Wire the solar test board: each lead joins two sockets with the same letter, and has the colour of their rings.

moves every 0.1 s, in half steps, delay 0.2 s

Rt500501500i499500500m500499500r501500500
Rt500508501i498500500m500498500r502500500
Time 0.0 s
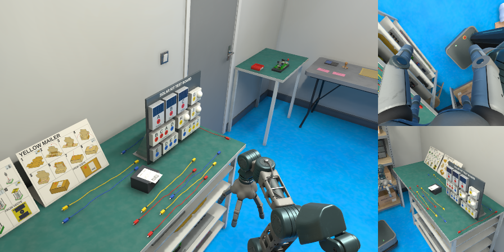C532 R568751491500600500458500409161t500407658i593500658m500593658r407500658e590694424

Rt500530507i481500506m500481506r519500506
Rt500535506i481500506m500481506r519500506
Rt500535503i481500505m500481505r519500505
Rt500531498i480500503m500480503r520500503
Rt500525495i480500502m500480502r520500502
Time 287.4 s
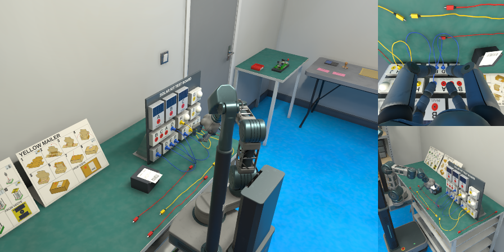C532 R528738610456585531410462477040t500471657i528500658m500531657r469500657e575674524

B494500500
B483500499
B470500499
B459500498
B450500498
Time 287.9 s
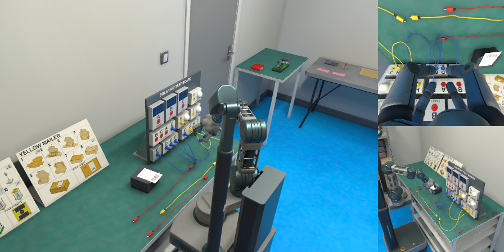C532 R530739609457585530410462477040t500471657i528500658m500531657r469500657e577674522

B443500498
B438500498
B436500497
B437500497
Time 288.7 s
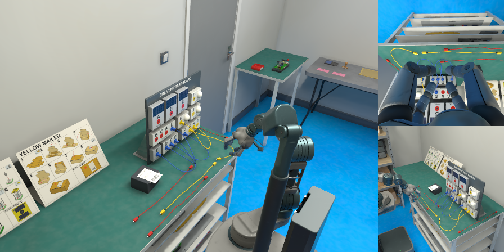C532 R570738579457585531410462478040t500471657i528500658m500531657r469500657e616674493

B473500499
B484500499
B495500498
B502500492
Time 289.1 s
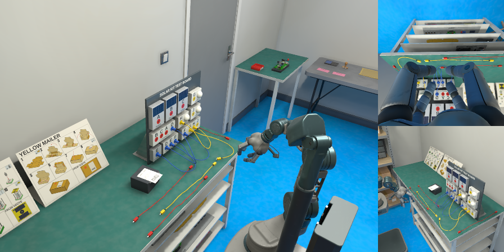C532 R584738569457585531410462478040t500471657i528500658m500531657r469500657e630674482

B506500481
R502500501 B508500469
B510500458
R502500501 B512500449
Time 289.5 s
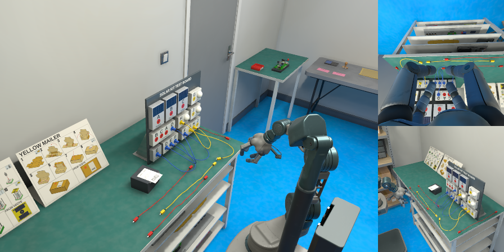C532 R587738569458585532409462481040t500471657i528500658m500531657r469500657e631674481

B515499441
B516499435
B517499430
B518499426
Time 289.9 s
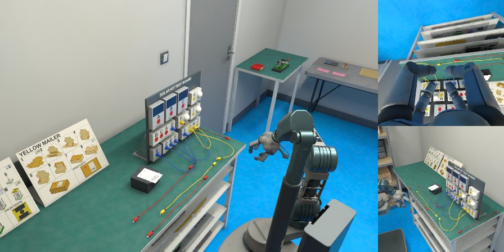C532 R601738574463585538408462495040t500471657i528500658m500531657r469500657e630674480

B520499422
R500500500 B520499420
B519499420
B519499422
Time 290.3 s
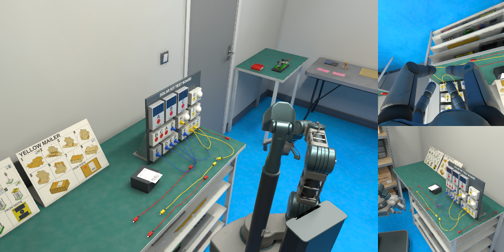C532 R621738578472585545409462515040t500471657i528500658m500531657r469500657e629674480

B518499426
B517499432
B515499438
B513499446
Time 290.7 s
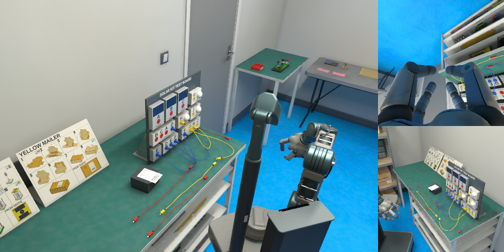C532 R643738577484585551415462536040t500471657i528500658m500531657r469500657e628674480

B511499455
B509499465
R499500502 B506500475
B504500486
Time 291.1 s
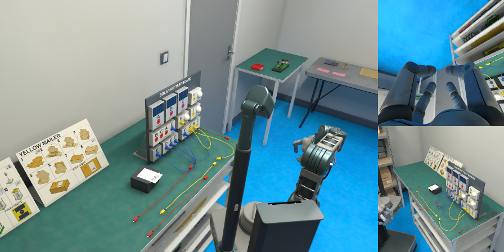C532 R658738572492585553422462550040t500471657i528500658m500531657r469500657e627674479

R497500501 B502500497
B503500508
B507500519
B512500531
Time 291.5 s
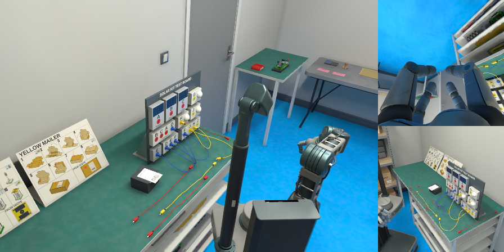C532 R662738571495585553425462554040t500471657i528500658m500531657r469500657e626674480

B516500541
R499500502 B519501550
B522501558
B525501564
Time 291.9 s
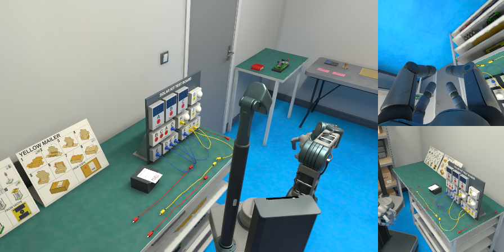C532 R654738581491585553421462547040t500471657i528500658m500531657r469500657e626674487

R497500501 B528502570
R497500501 B530502576
B531502578
B532502578
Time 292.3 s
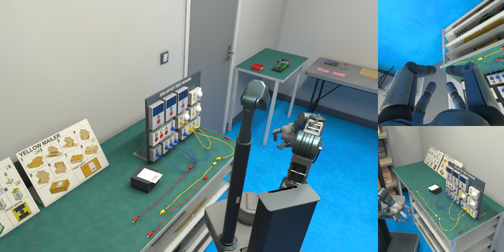C532 R633738602481585550413462531040t500471657i528500658m500531657r469500657e623674504

B532502580
B531502579
B529502576
B528502571
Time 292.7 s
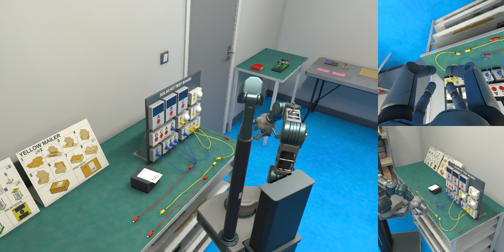C532 R601738622470585544408462510040t500471657i528500658m500531657r469500657e615674525

B526502564
B523502557
B520501548
B516501538
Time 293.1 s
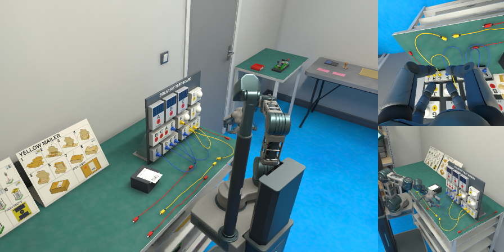C532 R568738633461585536408462490040t500471657i528500658m500531657r469500657e603674541

B512501529
R503498499 B508501520
B504501509
R504500500
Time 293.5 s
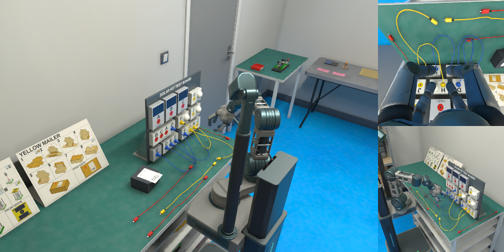C532 R549738636457585531410462478040t500471657i528500658m500531657r469500657e595674549

R503500499
R500500500
hold
hold
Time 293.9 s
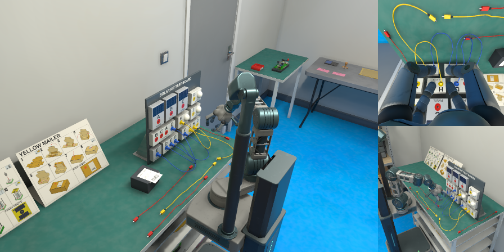C532 R547738636456585530410462477040t500471657i528500658m500531657r469500657e594674550

hold
R506502496497514497500 B500500500
R511508494494530493500
R514518493493536491500
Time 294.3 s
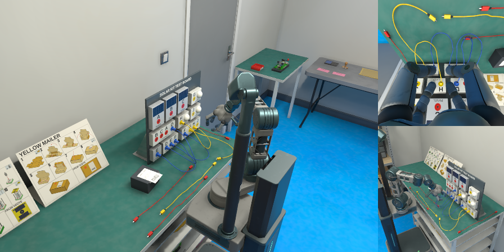C532 R547738636457585531410462478040t500471657i528500658m500531657r469500657e594674550

R511528494490536487500
R510536496488536488500
R509538495487536490500
R508538492489536491500
